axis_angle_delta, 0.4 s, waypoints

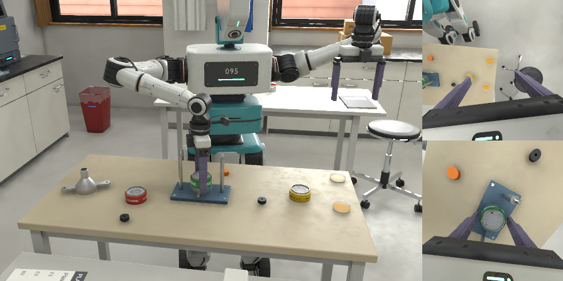R 444 -136 59, 0 0 -100, 100 9 0, 85. L 390 380 315, 0 0 -100, 0 100 0, 128. Base. Camera 1654 -201 693, -92 8 -38, 8 100 0

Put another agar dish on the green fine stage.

right position: 0.3 -0.6 7.1; rotation: 0.53 -0.58 0.62 0.1
left position: -0.2 -0.4 -6.8
base: 0.0 0.0 0.0
